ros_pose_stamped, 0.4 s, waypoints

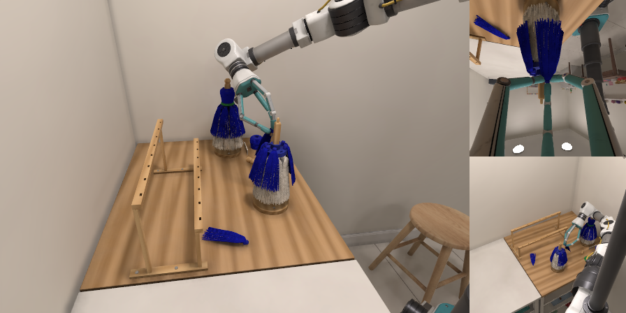R 329 -590 226, 11 83 -55, -81 39 43, 7, tips 0 -11 198, 9 5 198, -8 4 197. Base. Camera 825 -114 518, -53 -69 -49, -79 61 1
pose: {position: {x: 0.3295, y: -0.5904, z: 0.2258}, orientation: {x: -0.384, y: 0.792, z: 0.397, w: 0.261}}
gripper: {position: 0.0073}
thumb: {thumb_x: 0.0000, thumb_y: -0.0114, thumb_z: 0.1982}
index: {index_x: 0.0090, index_y: 0.0045, index_z: 0.1981}
middle: {middle_x: -0.0076, middle_y: 0.0042, middle_z: 0.1975}
base: {forward: 0.0000, left: 0.0000, turn_left: 0.000}

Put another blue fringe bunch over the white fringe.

pose: {position: {x: 0.3473, y: -0.5804, z: 0.2185}, orientation: {x: -0.398, y: 0.780, z: 0.395, w: 0.278}}
gripper: {position: 0.0000}
thumb: {thumb_x: 0.0010, thumb_y: -0.0022, thumb_z: 0.1952}
index: {index_x: -0.0001, index_y: -0.0064, index_z: 0.1930}
middle: {middle_x: -0.0025, middle_y: 0.0003, middle_z: 0.1954}
base: {forward: 0.0001, left: 0.0001, turn_left: 0.000}
